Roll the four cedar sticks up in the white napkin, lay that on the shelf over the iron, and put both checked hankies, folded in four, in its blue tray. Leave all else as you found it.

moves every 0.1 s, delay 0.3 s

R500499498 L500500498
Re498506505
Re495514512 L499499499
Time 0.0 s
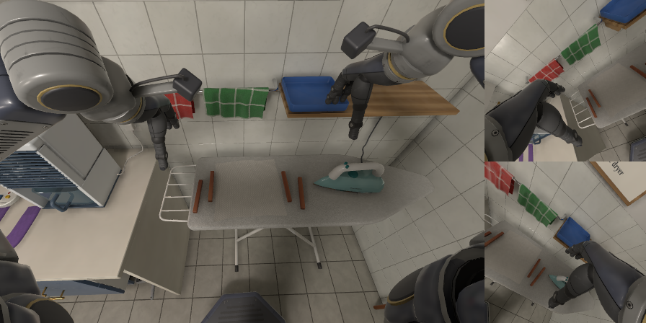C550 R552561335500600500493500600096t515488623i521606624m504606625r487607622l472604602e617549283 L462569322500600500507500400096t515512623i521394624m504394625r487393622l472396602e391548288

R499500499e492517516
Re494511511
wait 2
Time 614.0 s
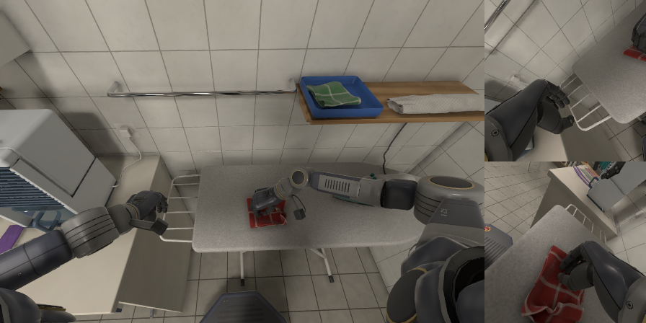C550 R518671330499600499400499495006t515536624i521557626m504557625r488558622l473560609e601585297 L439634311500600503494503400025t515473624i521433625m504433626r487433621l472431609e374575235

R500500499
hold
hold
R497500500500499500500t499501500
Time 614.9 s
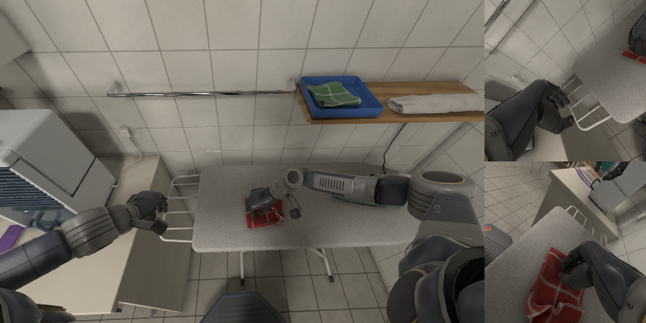C550 R515671330500600500400500492005t515537624i521557625m504557625r488558622l473560609e599584299 L439634311500600503494503400025t515473624i521433625m504433626r487433621l472431609e374575235

R494500499
R493500499500498501500t500501500
R493500500
R494500500500499500500i499500500m500501500
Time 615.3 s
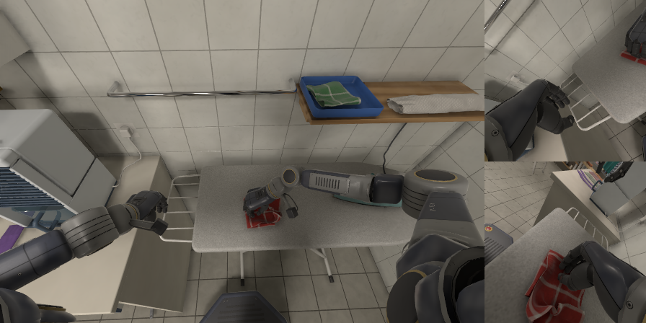C550 R512671330500600500401500489006t515536625i522557625m504557625r488558622l473560609e597585301 L439634311500600503494503400025t515473624i521433625m504433626r487433621l472431609e374575235

R494500499500498500500
R494500499
R494500499500499500500
R494500499500499500500t501501499
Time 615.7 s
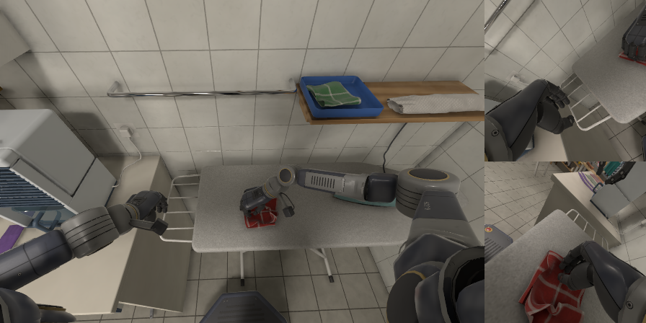C550 R509671331500600500401500487007t515536625i521558625m504557625r488558622l473560609e595585302 L439634311500600503494503400025t515473624i521433625m504433626r487433621l472431609e374575235

R496500499500499500500
hold
hold
hold
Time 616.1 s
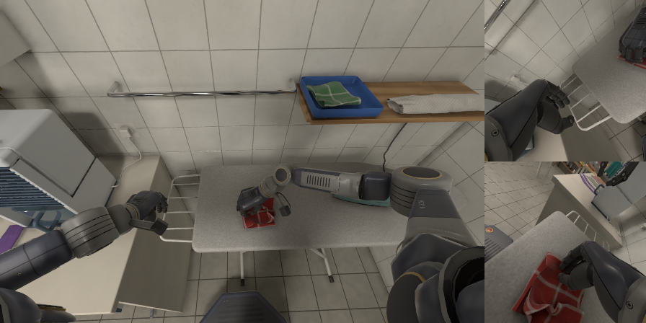C550 R506671330500600500401500485006t515536624i521557625m504558625r488558622l473560609e593586303 L439634311500600503494503400025t515473624i521433625m504433626r487433621l472431609e374574235

R501495500e500495502
R501490500m500500501e501491503
R501490501t500499501
R502493503m500499500
R504496508500500499500
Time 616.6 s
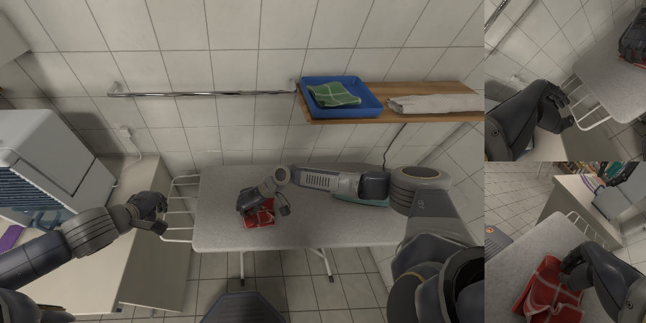C550 R506670331500600500401500485006t515537624i521557625m504558625r488558622l473560609e592585304 L439634311500600503494503400025t515473624i521433625m504433626r487433621l472431609e374575235

R506499513501500498500
R507500515501500498500
R507500514500500498500
R505501507
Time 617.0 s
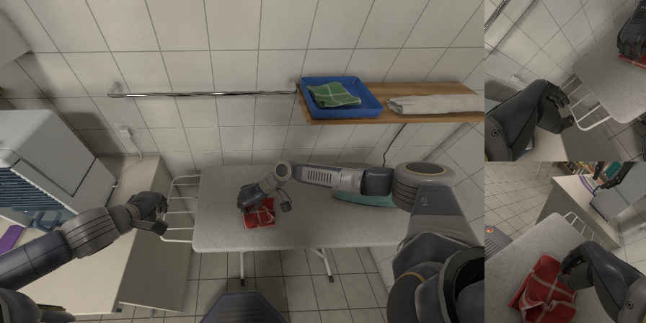C550 R507667333500600500401500485006t515536625i521557625m504557626r488558622l473560609e593583305 L439634311500600503494503400025t515473624i521433625m504433626r487433621l472431609e375575235

R502501502
R501503500
R501505499
R501507499
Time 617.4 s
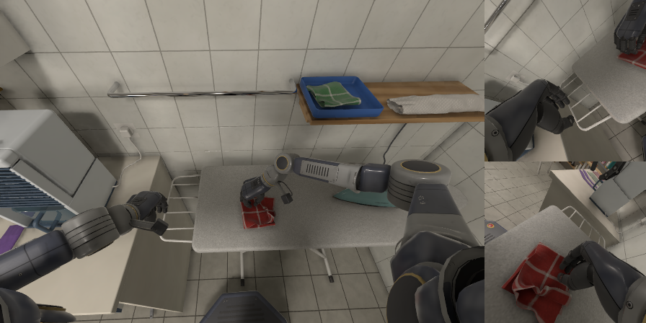C550 R510668338503600500401503485006t515536625i521557625m504557626r488558622l473560609e591583306 L439634311500600503494503400025t515473624i521433625m504433626r487433621l472431609e375575235

R500507499e496502502
R500504499
hold
Rm500501500
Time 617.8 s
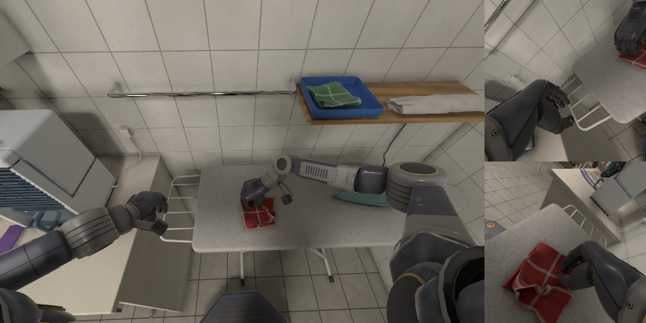C550 R510670339503600500401503485006t515536625i521557625m504557626r488558622l473560609e590585305 L439634311500600503494503400025t515473624i521433625m504433626r487433621l472431609e375575235

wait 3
Rt500497500
Rt499493501
Rt498491501
Rt498491501
Rt498491501
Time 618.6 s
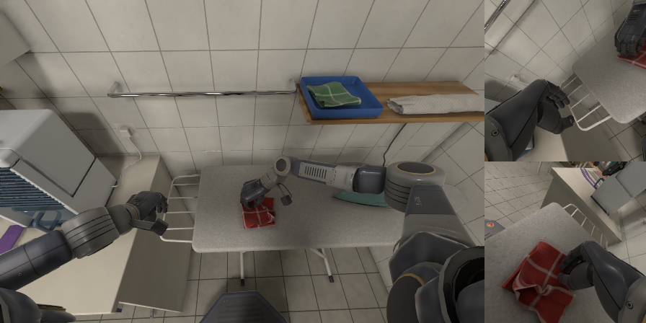C550 R510671339503600500401503485007t515535625i521557625m504557625r488558622l473560609e590585306 L439634311500600503494503400025t515473624i521433625m504433626r487433621l472431609e374575235

Rt498491501
Rt498491501
Rt499491500
Rt499491500
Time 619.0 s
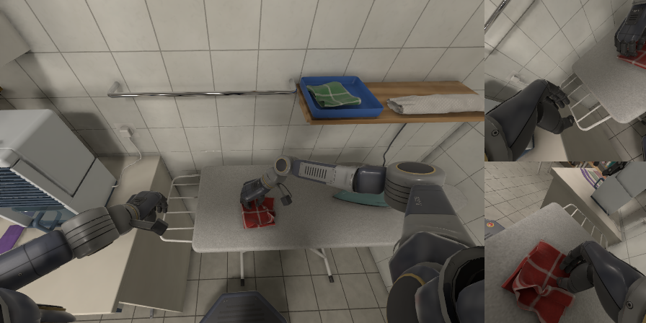C550 R510671339503600500401503485016t513526626i521557625m504557625r488558622l473560609e590585306 L439634311500600503494503400025t515473624i521433625m504433626r487433621l472431609e375575235

Rt499491500
Rt499491500
Rt499491499
Rt499491499
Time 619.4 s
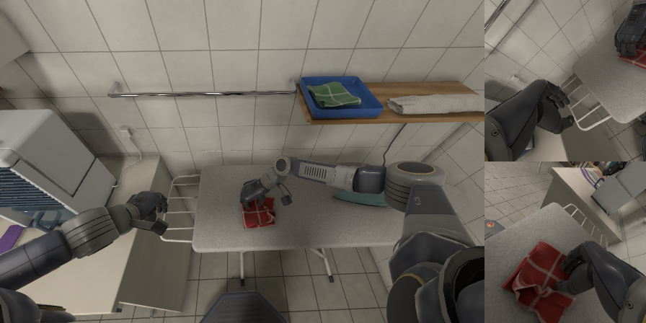C550 R510671339503600500401503485025t512517626i521557625m504557625r488558622l473560609e590585306 L439634311500600503494503400025t515473624i521433625m504433626r487433621l472431609e375575235

Rt499491499
Rt499492499
Rt499493499
Rt499493498
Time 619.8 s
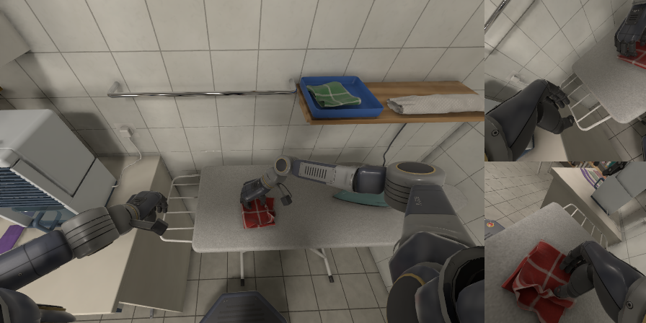C550 R510671339503600500401503485036t510506626i521557625m504557625r488558622l473560609e590585306 L439634311500600503494503400025t515473624i521433625m504433626r487433621l472431609e375575235

Rt499494498
Rt499495499
Rt500499500
Rt500499500
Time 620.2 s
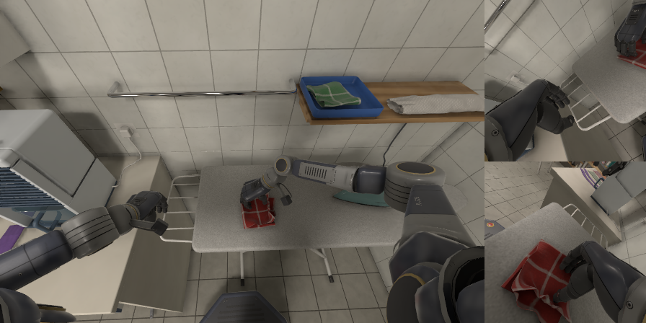C550 R510671339503600500401503485046t509497624i521557625m504557625r488558622l473560609e590585306 L439634311500600503494503400025t515473624i521433625m504433626r487433621l472431609e375575235

Rt499496499
R501499499t499496499
R502494498501500497500t499496499
R504488497501500494500t499496498
R504487496501500493500
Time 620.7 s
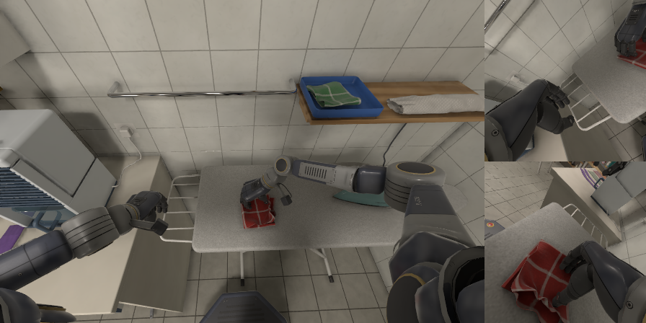C550 R510671339503600500401503485052t508490623i521557625m504557625r488558622l473560609e590585306 L439634311500600503494503400025t515473624i521433625m504433626r487433621l472431609e375575235

R506490495501500492500t500498499
R509494492501500493500t500502501
R512498490501500495500
R514500489501500496500t500501500
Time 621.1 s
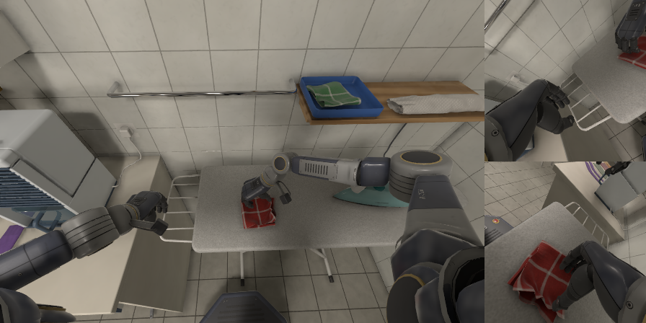C550 R512667338512599502402512485057t507486621i521557625m504557625r488558622l473560609e590579308 L439634311500600503494503400025t515473624i521433625m504433626r487433621l472431609e374575235

R516500488501500496500t500498499e506488499
R516501489500500495500t500498499
R515501491500500495500t500501500
R513502494
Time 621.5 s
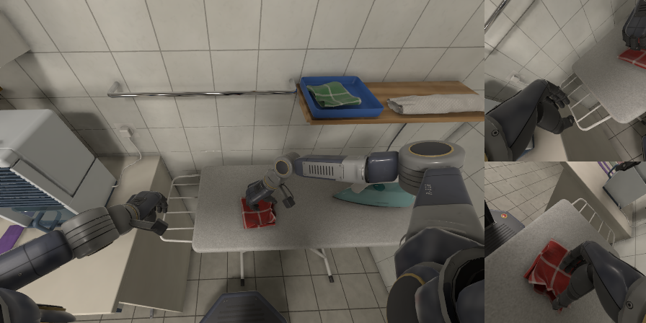C550 R517666334520598503403520485055t507488622i521557625m504557625r488558622l473560609e592573309 L439634311500600503494503400025t515473624i521433625m504433626r487433621l472431609e374575235

R511503497t500501501
R510504499t500501501
R509505500t500500501
R507505500t500497499
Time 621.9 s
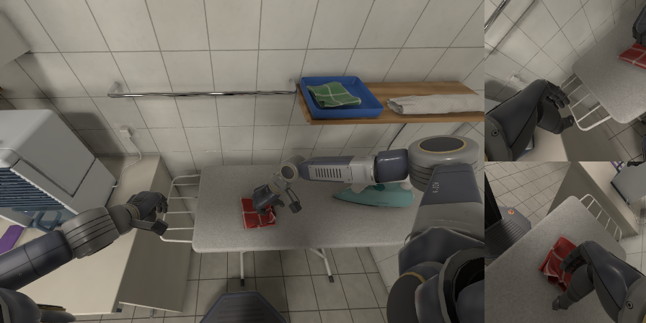C550 R524667331525597504404525485055t507488622i521557625m504557625r488558622l473560609e594569308 L439634311500600503494503400025t515473624i521433625m504433626r487433621l472431609e375575235

R506504499
R504504499
R503503499
R502502499
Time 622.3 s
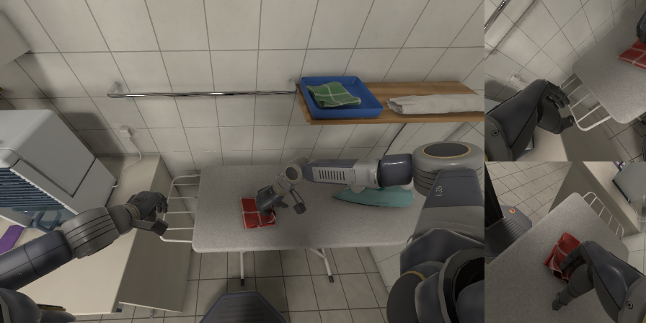C550 R527669331525597503404525485056t507486622i521557625m504557625r488558622l473560609e596571306 L439634311500600503494503400025t515473624i521433625m504433626r487433621l472431609e374575235

hold
hold
hold
hold
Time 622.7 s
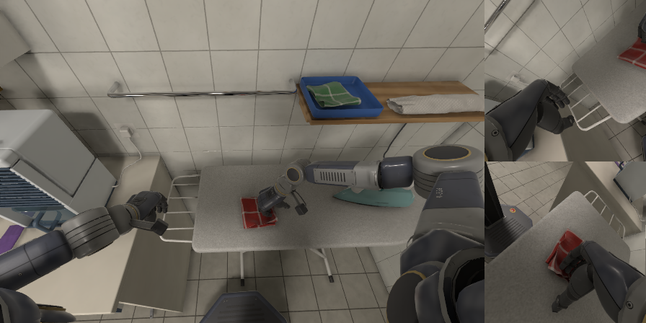C550 R528670331525597503404525485058t507485621i521557625m504557625r488558622l473560609e597572305 L439634311500600503494503400025t515473624i521433625m504433626r487433621l472431609e374575235

R501493499t508509503i500513500m500513500r500514500l500514500e500492502
R500487499t508518503
R498486499t506518503
R498487499t502514501i500504500
R496488499500500502500t501512500
R492488500500500504500t500512500
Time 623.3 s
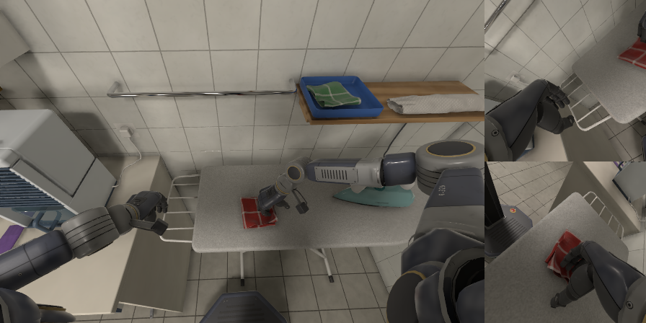C550 R528667331525597503404525485058t513494624i521567625m504567625r488568622l473570610e597569306 L439634311500600503494503400025t515473624i521433625m504433626r487433621l472431609e374575235

R486488500499500504500t500513500
R481489500499500504500t500504500i500499500
R479492500500500505500t500506499i500497499m500499499e493502505
R479495500500500505500t500502500i500499500m500501500
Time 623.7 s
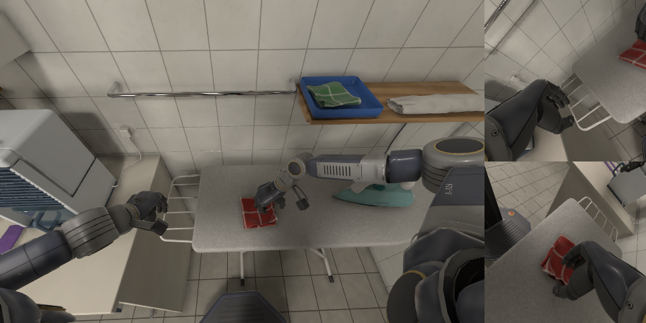C550 R526662331522597503404522485044t515511625i521571625m504570625r488572622l473573609e598567305 L439634311500600503494503400025t515473624i521433625m504433626r487433621l472431609e374575235

R480497500499500504500t500508499i500498500m500499500
R481499500499500504500t500503500i500502500m500501500
R481501500500500505500t500504500i500499500m500499500
R481502500500500505500t500500501i500502500m500501500
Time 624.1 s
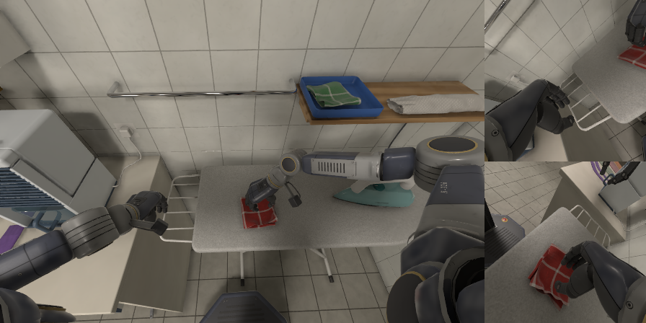C550 R517658332515599502402516485035t515519624i521569625m504570625r488572622l473573609e596569307 L439634311500600503494503400025t515473624i521433625m504433626r487433621l472431609e374575235

R481504500499500505500e490510504
R482504500500500504500t500499500
R489503499500500502500
hold
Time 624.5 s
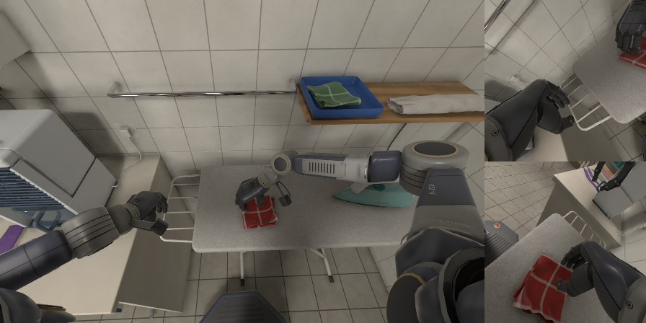C550 R508659332509600501402509485031t515524624i521569625m504570625r488572622l473573609e592573309 L439634311500600503494503400025t515473624i521433625m504433626r487433621l472431609e374575235

hold
hold
hold
R501506499
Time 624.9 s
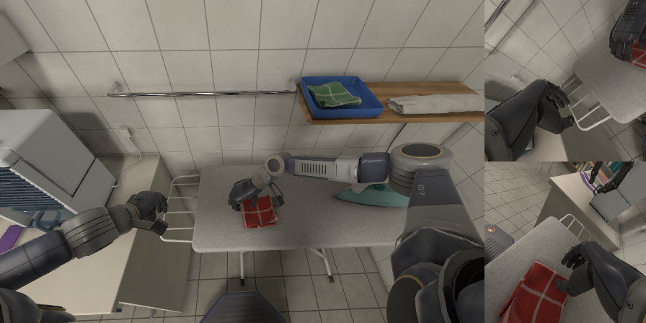C550 R502660332505600500401505485033t515523624i521571625m504571625r488572622l473573609e589575310 L439634311500600503494503400025t515473624i521433625m504433626r487433621l472431609e375575235

R501512499
R501513499
R502511499
R502510499
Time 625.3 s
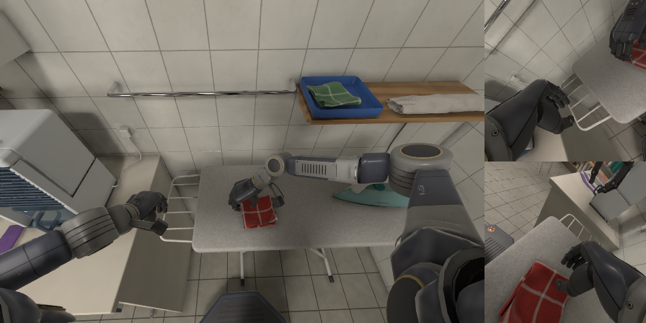C550 R502661332505600500401505485033t515523624i521571625m504571625r488572622l473573609e589576310 L439634311500600503494503400025t515473624i521433625m504433626r487433621l472431609e374575235

R501508499
R501507499
R501506499
R500505499
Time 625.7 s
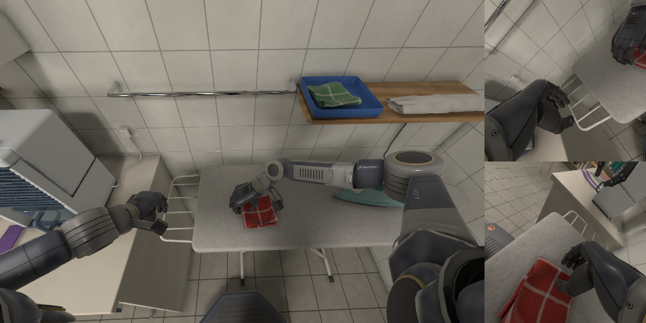C550 R503667332505600500401505485033t515523624i521571625m504571625r488572622l473573609e588580309 L439634311500600503494503400025t515473624i521433625m504433626r487433621l472431609e374575235

R500505499
R501504499
R501502499
R501501499
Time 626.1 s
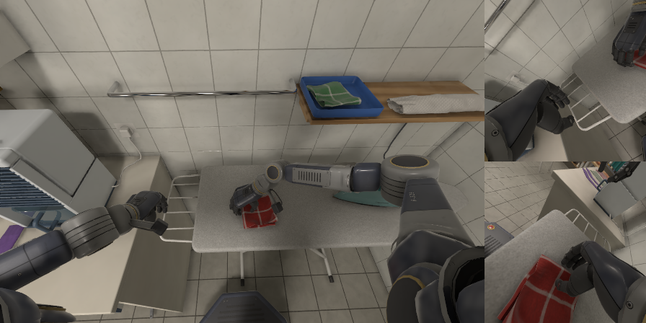C550 R503670332505600500401505485033t515523624i521571625m504571625r488572622l473573609e587583308 L439634311500600503494503400025t515473624i521433625m504433626r487433621l472431609e375575235

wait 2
R502501500t500505500i500497500m500496500r500495500l499496500
R503501500e500497501
R504501500t500505500m500496500r500495500l500496500
R505501500t500505500i500496500m500496500r500495500l500495500
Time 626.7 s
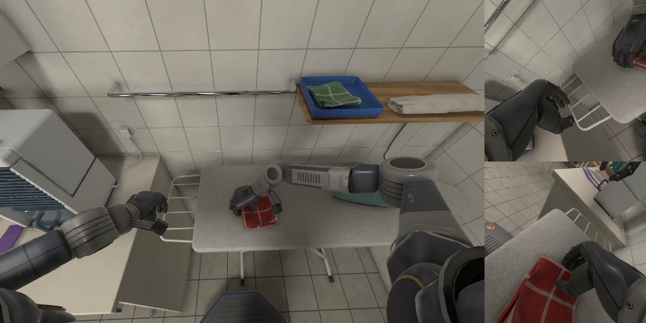C550 R503671332505600500401505485033t515523624i521570625m504571625r488572622l473573609e587584308 L439634311500600503494503400025t515473624i521433625m504433626r487433621l472431609e375575235

R505501499t500505500m500496500r500495500l500495500
R504501499t500504500i500496500m500496500r500495500l500495500
R504501499t500504500i500496500m500495500r500495500l500494500
R504501500t500505500i500496500m500495500r500495500l500494500
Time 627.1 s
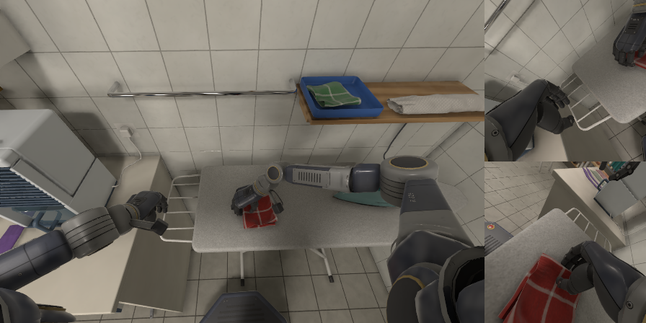C550 R504671333505600500401505485024t515528625i521568625m504566625r488565622l472568609e588583308 L439634311500600503494503400025t515473624i521433625m504433626r487433621l472431609e375575235

R504501499t499505500i500496500m500495500r500495500l500494500
R505501499t499505500i500495500m500495500r500494500l500494500
R505501499t499506500i500495500m500495500r500494500l500494500
R504501499t500506500i500494500m500495500r500494500l500494500
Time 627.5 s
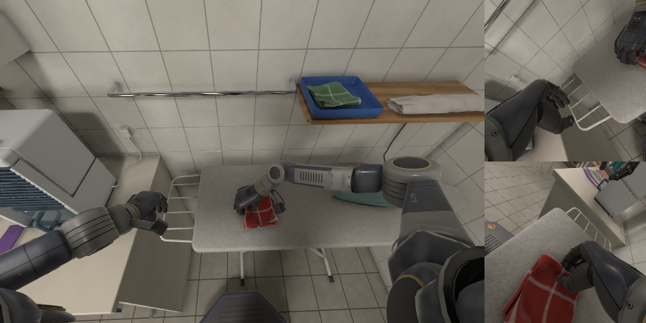C550 R505671333505600501401505485015t516533625i521564625m504561625r488559622l472561609e588583308 L439634311500600503494503400025t515473624i521433625m504433626r487433621l472431609e375575235

Rt500506500i500494500m500494500r500494500l500494500
Rt500508499i500494499m500494499r500495500
Rt500507499i500492499m500493499
R502502500t500503499i500492499m500493499
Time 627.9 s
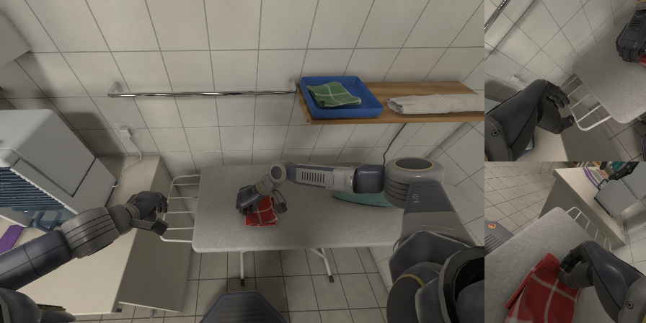C550 R506671333505600501401505485004t515538625i521559626m504556626r487552622l472553610e589583307 L439634311500600503494503400025t515473624i521433625m504433626r487433621l472431609e374575235

Rt500506498i500496498m501497498
Rt501513496i499493497m501495497
R503502499500500500500t502520494i499491496m501494496
R502502499t502522493i499489496m500493497
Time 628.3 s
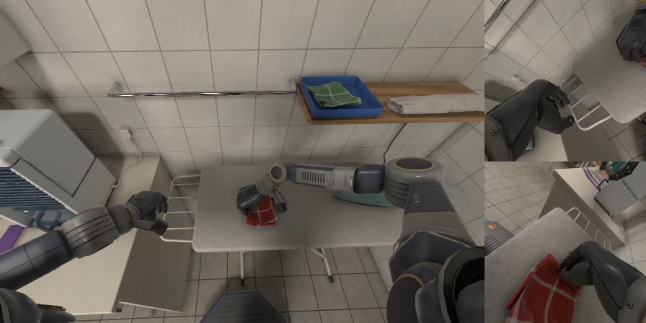C550 R506671333505600501401505485001t515538626i521556627m503552627r487547622l472549610e589583307 L439634311500600503494503400025t515473624i521433625m504433626r487433621l472431609e375575235

hold
hold
hold
hold
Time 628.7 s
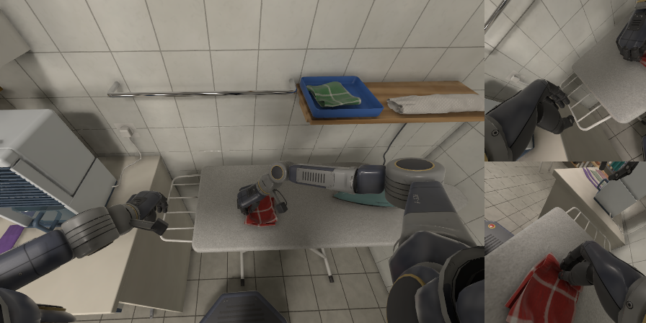C550 R506671333505600501401505485000t514540626i521556626m504553627r487547622l472549610e590583307 L439634311500600503494503400025t515473624i521433625m504433626r487433621l472431609e375575235

R502500500
R502497499
R502494499
R502491499
R503490499
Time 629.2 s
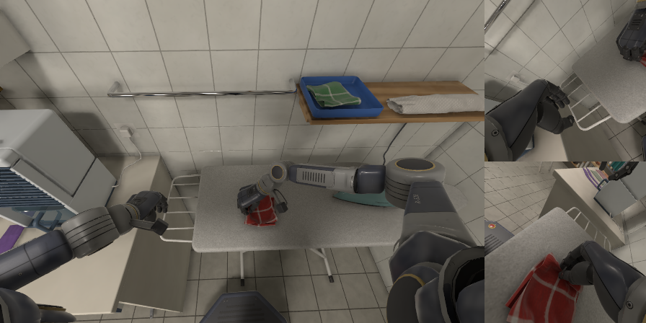C550 R507670333505600501401505485000t514540626i521556626m503554627r487547622l472549610e590583307 L439634311500600503494503400025t515473624i521433625m504433626r487433621l472431609e375575235

R503490499
R504489499500500501500
R506488500500500502500e507495497
R508487500500500502500e509494496
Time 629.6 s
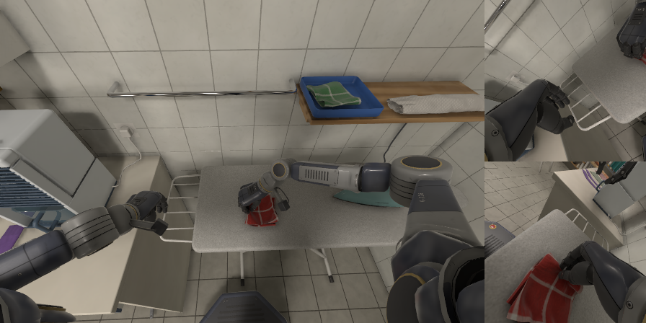C550 R508667333505600501401505485000t514541626i521556626m503554627r487547622l472549610e591581307 L439634311500600503494503400025t515473624i521433625m504433626r487433621l472431609e374575235

R509486500499500502500e510496494
R509484500499500503500e510495494
R510484500
R506490499500500501500
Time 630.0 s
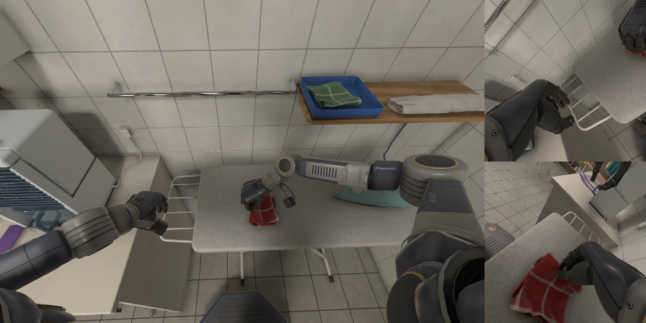C550 R510661333502600500401502485000t514541626i521556626m503554627r487547622l472549610e595578305 L439634311500600503494503400025t515473624i521433625m504433626r487433621l472431609e374575235

hold
R500500499
hold
hold
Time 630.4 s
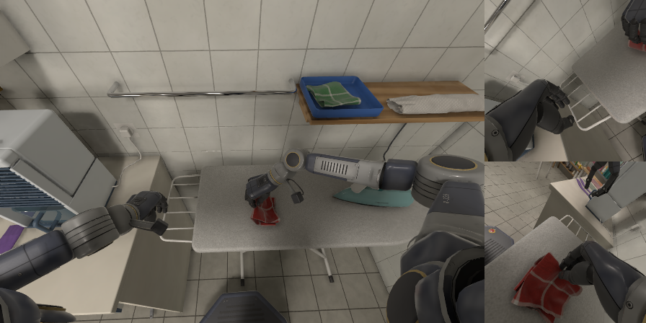C550 R513656334500600500401500485000t514541626i521556626m503554627r487547622l472549610e599576303 L439634311500600503494503400025t515473624i521433625m504433626r487433621l472431609e374575235

R505491499500501501500
R510482500500502501500
R512478500500503501500
R511477500500503502500
R511476500500503502500e513486491
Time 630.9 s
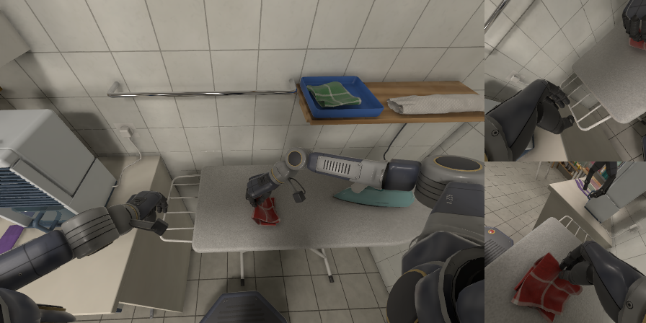C550 R514654334499600500401499486000t514541626i521556626m503554627r487547622l472549610e600576302 L439634311500600503494503400025t515473624i521433625m504433626r487433621l472431609e375575235

R512475500500503502500
R513474500500504502500
R513473500499504501500
R513471499499506501500e512483488
